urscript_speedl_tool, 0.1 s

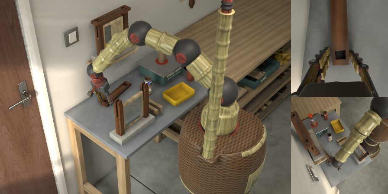R -231 1461 1766, 12 95 29, 84 6 -55, 57. Camera 1485, 0 63 78, 100 0 0

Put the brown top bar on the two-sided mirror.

speedl(in_tool([-0.001, 0.000, 0.000, 0.00, 0.00, 0.00]), a=5)
rq_move(219)
